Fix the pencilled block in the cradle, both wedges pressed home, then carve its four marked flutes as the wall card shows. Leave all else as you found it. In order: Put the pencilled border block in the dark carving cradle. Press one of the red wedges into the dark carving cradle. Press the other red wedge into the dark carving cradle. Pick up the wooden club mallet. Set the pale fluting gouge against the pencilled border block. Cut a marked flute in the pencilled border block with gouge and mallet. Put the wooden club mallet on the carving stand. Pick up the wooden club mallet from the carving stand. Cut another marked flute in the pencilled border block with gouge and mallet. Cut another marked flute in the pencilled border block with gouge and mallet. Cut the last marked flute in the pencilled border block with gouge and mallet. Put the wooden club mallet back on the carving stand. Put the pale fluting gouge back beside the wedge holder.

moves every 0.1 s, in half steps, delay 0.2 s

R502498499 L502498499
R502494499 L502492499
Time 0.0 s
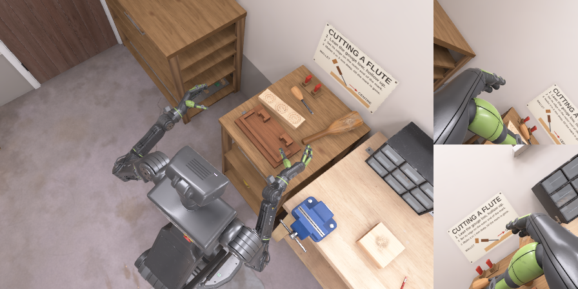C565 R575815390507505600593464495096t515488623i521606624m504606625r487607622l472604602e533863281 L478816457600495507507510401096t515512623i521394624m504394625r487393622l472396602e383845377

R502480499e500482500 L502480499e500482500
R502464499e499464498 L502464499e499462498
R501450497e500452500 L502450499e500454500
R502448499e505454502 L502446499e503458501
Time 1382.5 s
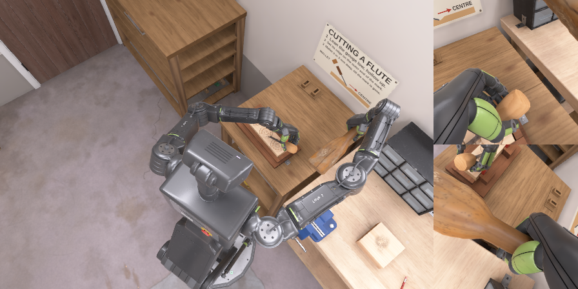C565 R634799395523591465441542569000t513551619i521543622m503547622r487547622l473548608e601749333 L573827398511589456412488454032t515478624i520430625m503432625r487436621l473435609e471798423

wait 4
L496496497
hold
hold
L495498498
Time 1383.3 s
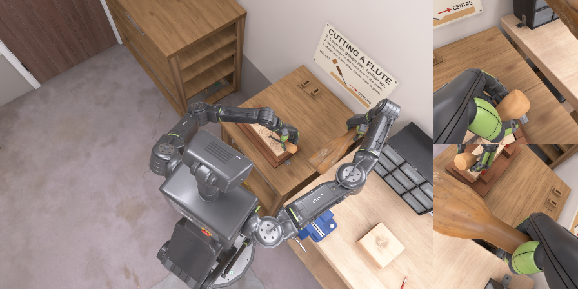C565 R634799395523591465441542569000t513551619i521543622m503547622r487547622l473548608e601749333 L573827398511589456412488454032t515478624i520430625m503432625r487436621l473435609e471798423

hold
hold
L496496497
hold
L496496497
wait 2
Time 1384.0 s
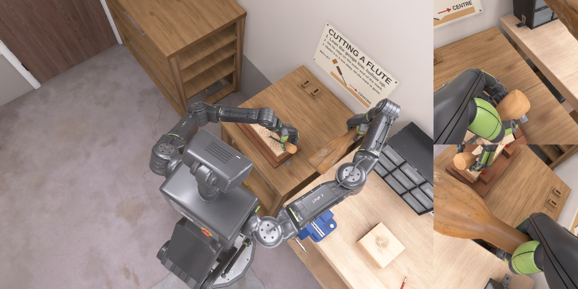C565 R634799395523591465441542569000t513551619i521543622m503547622r487547622l473548608e601749333 L572827398511589456412488454032t514478624i520430625m503432625r487436621l473435609e471798423

R463532536510514501500 L496498497
R433568577521530500500 L496500497
R415580600523540501500e503532505 L498502496
R429558584519534501500
R502482487496496505500 L498496496
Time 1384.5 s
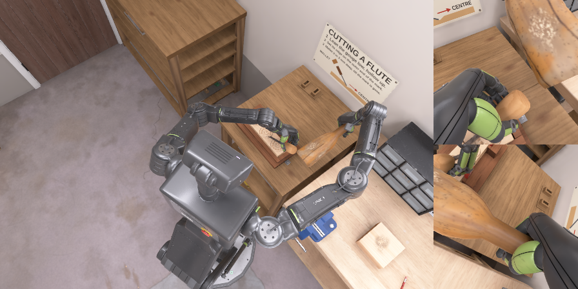C565 R625809406520594471452535581000t513551619i521543622m503547622r487547622l473548608e602752331 L572828397511589456412488454032t514478624i520430625m503432625r487436621l473435609e471798423

R575408391476464511500t511533480i497476482 Lt510461487i501519494r501505499
R583404380478466510500t510531481i497474481 Lt511460486i501518494m501511496
R534452432490482510500
R499486482
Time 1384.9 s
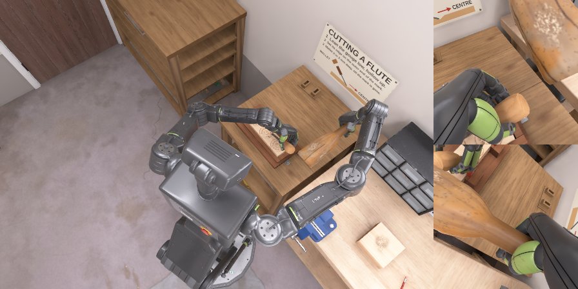C565 R631803399523592468444539573000t513551619i521543621m503547622r487547622l473548608e602752332 L572828398511589456412488454032t509480624i520433625m504432625r487434622l473435609e471798423

R493494499
Lt508460486
hold
hold
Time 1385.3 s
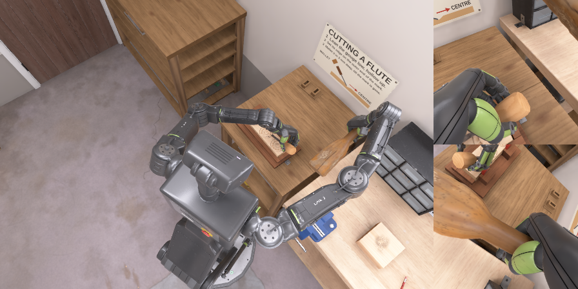C565 R634800395522592468440539570000t513551619i521543622m503547622r487547622l473548608e602750331 L572828397511589456412488454032t511480624i521432625m504432625r487435622l473435609e471798423

Lt508461486i499520493
L498496496
L498496496
R489494497
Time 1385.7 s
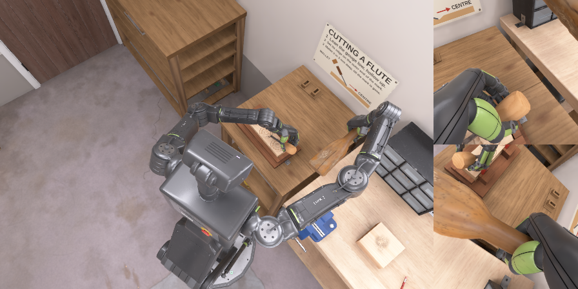C565 R634800395522592468440539570000t513551619i521543622m503547622r487547622l473548608e602750331 L573828397511589456412488454032t514479624i521431625m504432625r487435622l473435609e471798423

hold
hold
hold
L497492499
L497488499
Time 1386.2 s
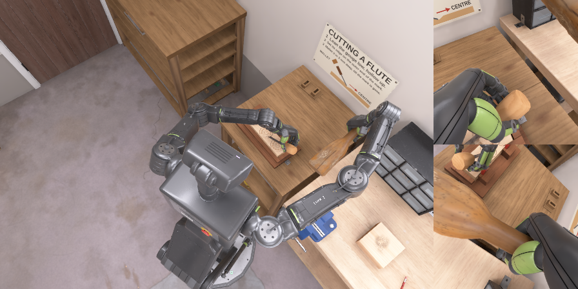C565 R634800395522592468440539570000t513551619i521543622m503547622r487547622l473548608e602750331 L573828397511589456412488454032t515479625i520431625m504432625r488436621l473435609e471798423

L497494499
L497502499
L497504499
hold
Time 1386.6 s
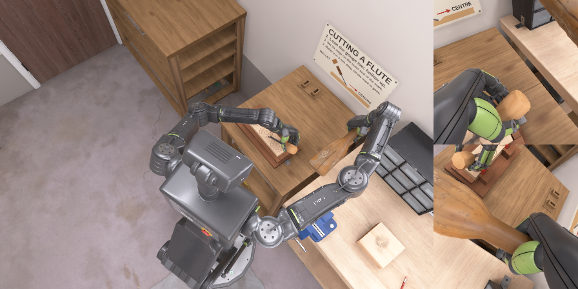C565 R634800395522592468440539570000t513551619i521543622m503547622r487547622l473548608e602750331 L573827397512589456412488454032t515479625i520431625m504432625r488436621l473435609e471798423

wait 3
L496496500
L495496503
hold
hold
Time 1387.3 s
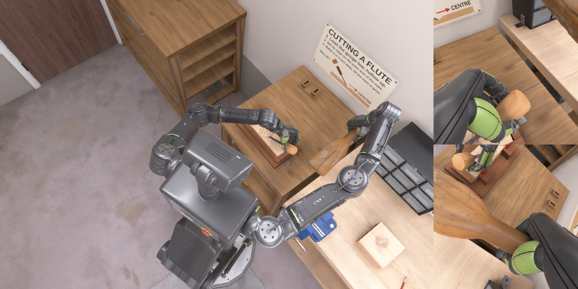C565 R634800395522592468440539570000t513551619i521543622m503547622r487547622l473548608e602750331 L573828397511589456412488454032t515479625i520431625m504432625r488436621l473435609e471798423

L496498500
hold
R488496499497502504500
R466522534505514502500e502506499 L496498497
R440554573515530499500e504516498 L498500496
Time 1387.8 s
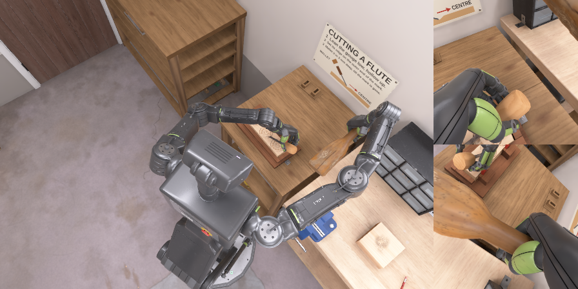C565 R634800395522592468440539570000t513551619i521543622m503547622r487547622l473548608e602750331 L573828397511589456412488454032t515479625i520431625m504432625r488436621l473435609e471798423

R422570596520540499500e499526510
R427562592519536501500e492528523 L497500499
R494492501498502505500e497504504
R568418402478466510500t511532480i498477482e501476490
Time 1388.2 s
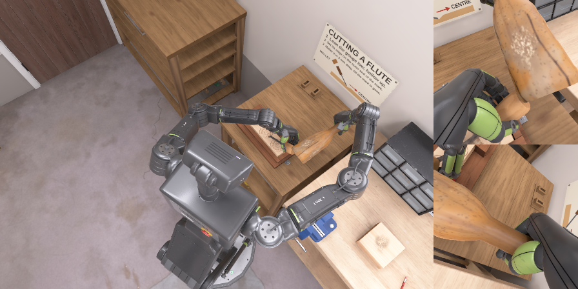C565 R623812410520595474457532585000t513550619i520542621m503547622r487547622l472549608e603753331 L572829398511589456412488454032t513479624i520432625m504432625r487436621l473435609e471798423

R587402378477464508500t510531481i497476482 Lt508460486r501505498
R544444426487480509500i497474481 Lt503461485i500521493r500504499
R504480478
R492492498
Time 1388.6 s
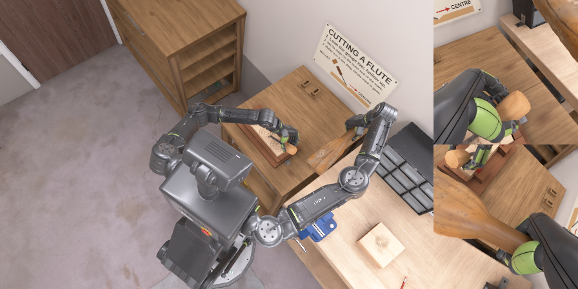C565 R635801395523592469441538571000t513551619i520542621m503547622r487547622l473548608e603750330 L573828397511589456412488454032t514479625i520431625m504433625r488436621l473435609e471798423

hold
hold
Lt502461485r501505499
hold
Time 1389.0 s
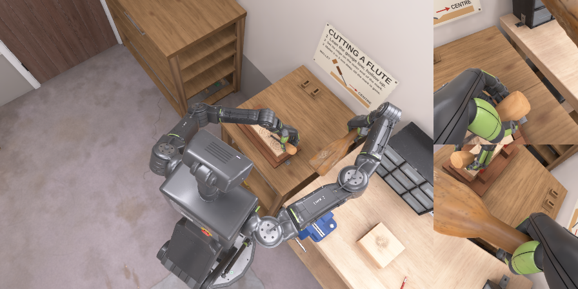C565 R635801395523592469441539571000t513551619i520542621m503547622r487547622l473548608e602750331 L573829397512589456412488454032t513479624i521432625m504432625r487436622l473435609e471798423

hold
L498498496
hold
R491494496496500505500
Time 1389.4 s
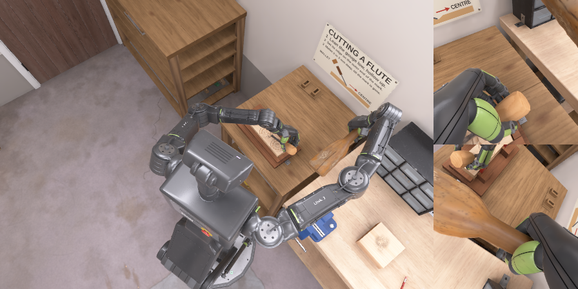C565 R635801394523592469441539571000t513551619i520542621m503547622r487547622l473548608e602750330 L573829397511589456412488454032t512479624i521432625m504432625r488435622l473435609e471798423

hold
Lt502462485
L496494497
L496488500497496499500
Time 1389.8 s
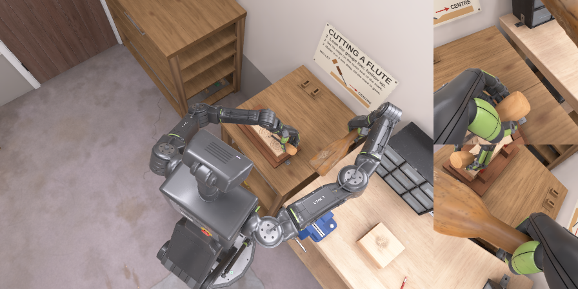C565 R635801395523592468441539571000t513551619i520542621m503547622r487547622l473548608e602750331 L573829397511589456412488454032t512479624i521432625m504432625r488435622l473435609e472798422

L495482503495492498500e498492505
L493484504492490498500
L492488502492490498500
L492490502493492499500t503462486r501507497
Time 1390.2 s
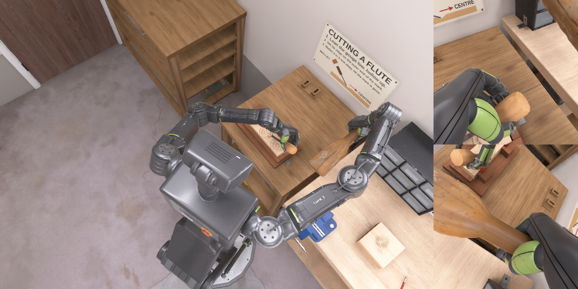C565 R635801395523592468441539571000t513551619i520542621m503547622r487547622l473548608e602750331 L573827397513588454414487451032t510479624i521432625m504432625r487434622l473435609e471798423

L494492501494492501500
L496498500
L496504497
hold
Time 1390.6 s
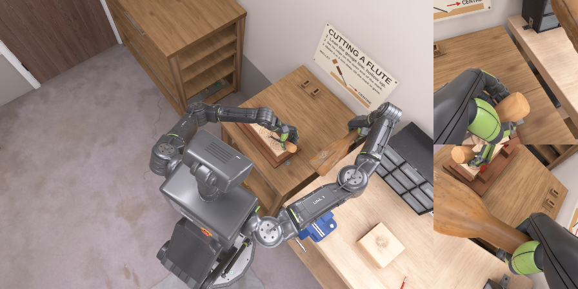C565 R635801395523592468441539571000t513551619i520542621m503547622r487547622l473548608e602750331 L572825397517585450417485446032t509479624i521432625m504432625r488434622l473435609e470798423

Lr501506498
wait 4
L496498502
L495498503
hold
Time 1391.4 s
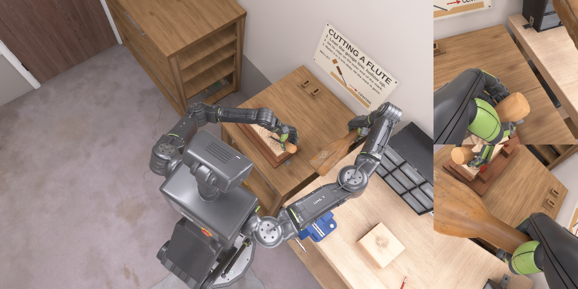C565 R635801395523592468441539571000t513551619i520542621m503547622r487547622l473548608e602750331 L572826397517585450417485446032t509479624i521432625m504432625r488434622l473435609e470799423

hold
hold
hold
L494498497
hold
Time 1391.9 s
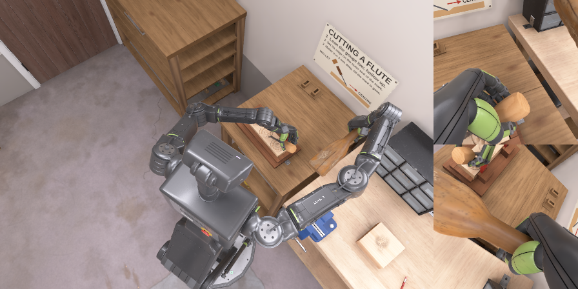C565 R635801395523592468441539571000t513551619i520542621m503547622r487547622l473548608e602750331 L572826398517585450417485446032t509479624i521432625m504432625r488434622l473435609e469799423

L495496498t505462487m501512496r500506498
L496496500
hold
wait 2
L494498497
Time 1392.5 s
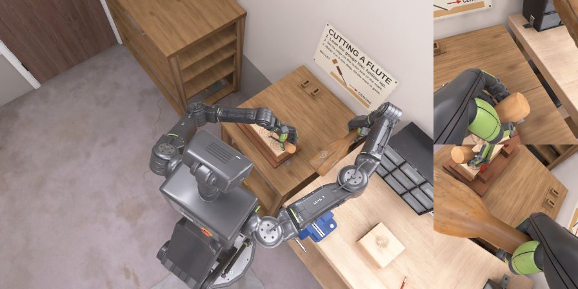C565 R635801395523592468441539571000t513551619i520542621m503547622r487547622l473548608e602750331 L572826397517585450417485446032t509479624i521432625m505432625r488433622l473435609e469799423

L494498497499500498500
Lt506462486
hold
hold
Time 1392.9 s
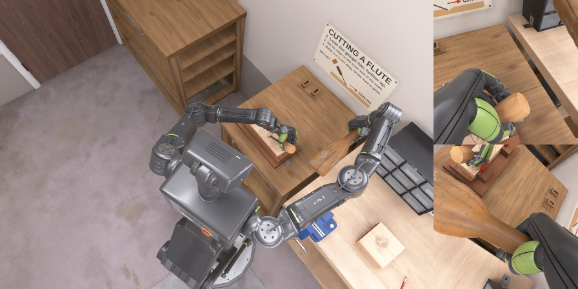C565 R635801395523592468441539571000t513551619i520542621m503547622r487547622l473548608e602750331 L571826397517585450417485446032t509479624i521433625m505432625r488433622l473435609e469799423

L500492500497500504500
L500488500496500505500
L500490500496500505500
L500494500496500505500t507462486
L503496501495502507500
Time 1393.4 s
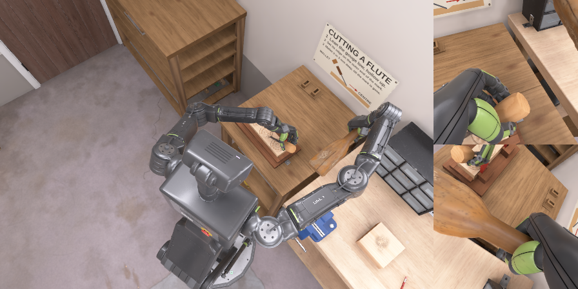C565 R635801395523592468441539571000t513551619i520542621m503547622r487547622l473548608e602750331 L572825397515585449417482446032t509479624i521433625m505432625r488433622l473435609e470798423

L501498502495502507500
L498502501
L497504499
hold
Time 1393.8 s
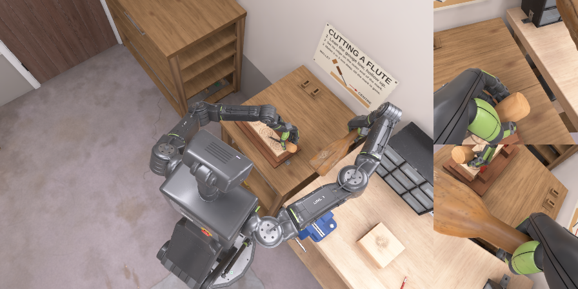C565 R635801395523592468441539571000t513551619i520542621m503547622r487547622l473548608e602750331 L573825398510583446418476448032t510479624i521432625m505432625r488433622l473435609e472797423

hold
L497498499
hold
hold
L498490501
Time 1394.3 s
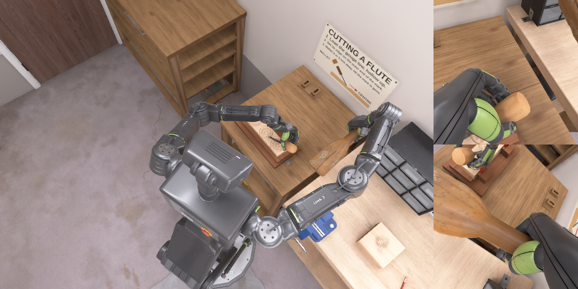C565 R635801395523592468441539571000t513551619i520542621m503547622r487547622l473548608e602750331 L573826398510583446418476448032t510479624i521432625m505432625r488434621l473435609e472797423

Ri497475482 L500486504
L500494504
L496504502
hold
hold
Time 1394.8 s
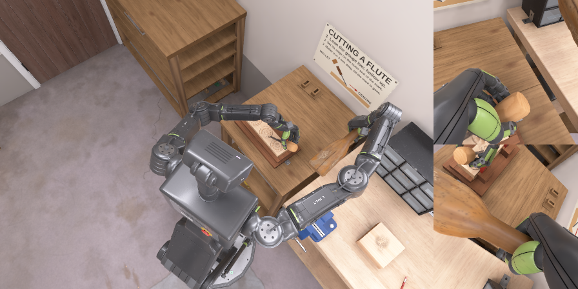C565 R635801395523592468441539571000t513551619i521543621m503547622r487547622l473548608e602750331 L573825398510583446418476448032t510479624i521432625m505432625r488434621l473435609e473797423

L497498499
hold
R486496503497502504500 Lm499513495
R458514552502510499500 L496498497
R426536603507522496500 L496500497
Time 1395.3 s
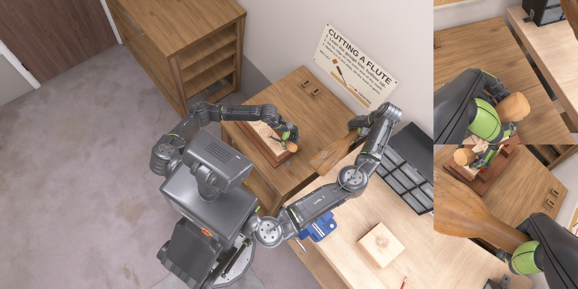C565 R635801395523592468441539571000t513551619i521543621m503547622r487547622l473548608e602750331 L573826398510583446418476448032t510479624i521432625m505432625r488434621l473435609e473797423

R409556617513532495500e475522546 L497500499
R418558596517534498500e487520523
R469516526506512503500
R515466469495494507500i498479485 L506490486t514460487i499517494m501511496r501506499
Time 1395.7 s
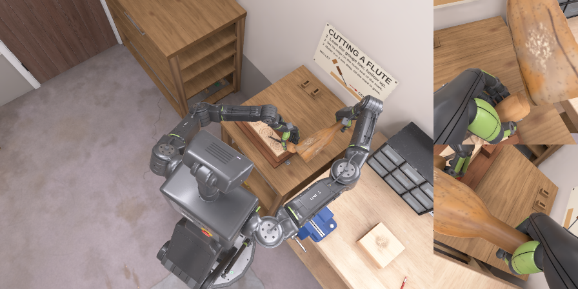C565 R624808412523593471453536580000t513551619i520542621m503547623r487547622l473548608e598753338 L573827399510583446418476448032t509479624i521433625m503432625r488434621l473435609e473797423

R545440437488486507500 Lt516460487m501511497r500505499
R553436426483482507500
R551434425481478508500i498477484 Lt507461486i499521493r500504499
R530448441486480508500
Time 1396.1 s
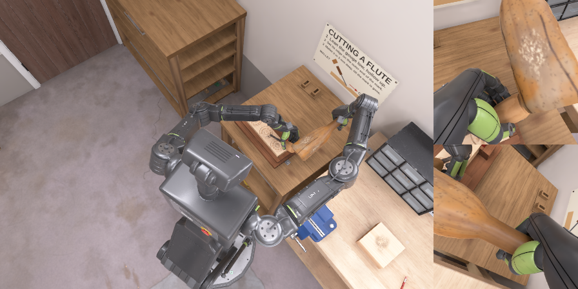C565 R625807410523592470449538577000t513551619i520541620m502547623r487547622l473548608e597752339 L574827398510583446418476448032t509480624i521433625m504432625r488434622l473435609e473797422

R502472465e499492498 Lt504461486
R490488481493498504500
Re507500492
R485496490494500506500e509500488 Lt505462487r501505498
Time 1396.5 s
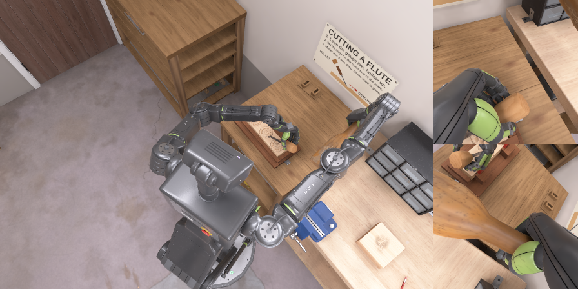C565 R635797400526591467439542567000t513551619i520541620m502547623r487547622l473548608e592750345 L573827398510583445418476448032t508479624i520432625m504432626r487433622l473435609e473797422

Re525494471
R485496490e481510519
Re481510519 Lt504462487m501512495r501505499
Re481510519
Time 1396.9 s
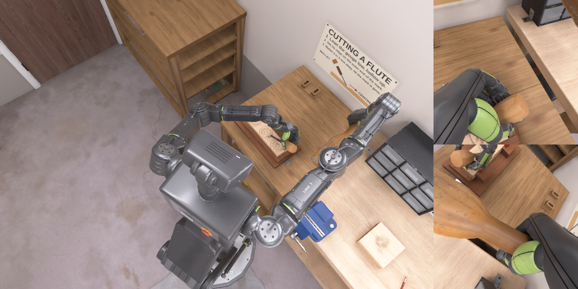C565 R635797400526590466439543567000t513551619i520541620m502547623r487547622l473548608e589751348 L574827398510583446418476448032t506479623i520433625m504432626r488433622l473435609e473797422

R488492491 L496492500
R485486485496504505500e537488455 L494484501
R478478476497510506500e568474411 L490470503502504499500i500519493
R474466460501518506500e567468396 L486454503502508499500
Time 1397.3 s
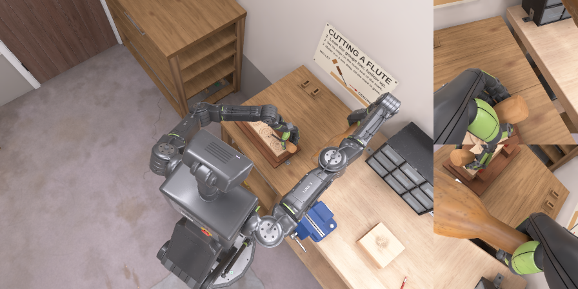C565 R635797400527590466439543567000t513551619i520541620m502547623r487547622l473548608e589751348 L574826398510583446418476448032t504479623i520434625m504432625r488432622l473435609e473797422

R471460454504526507500 L480444506504512500500
R471460459504532507500 L469444514506518499500
R472468470506534506500 L460454522506524499500i499517494
R479480477506536506500 L453468530509528500500
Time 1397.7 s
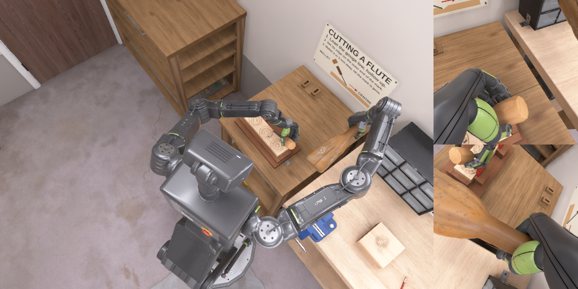C565 R632792393522591465448541575000t513551619i520541620m502547623r487547622l473548608e603744326 L571818399508584447415477452031t502479623i522435625m504432625r488431622l473435609e473793425

R483490482506536506500 L450480529509532500500
R489496483507538505500 L445484529509536500500
R491500482507538505500e510496451 L442486531511536499500
R489500483509538504500 L442486531511536499500
